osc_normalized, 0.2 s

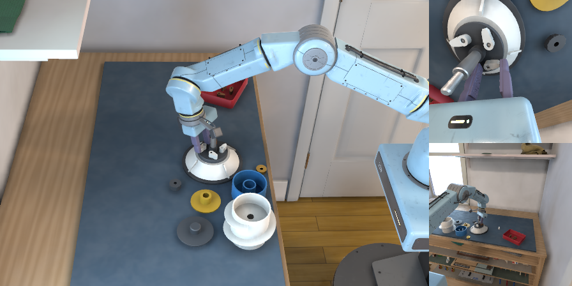R 694 -62 82, -19 15 -97, 61 79 1, 33. Base. Camera 732 1052 1158, -5 -72 -69, -100 4 4

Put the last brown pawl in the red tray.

[0.008, -0.016, 0.075, -0.001, 0.001, -0.083, 0.09, 0.000, 0.000, 0.000]
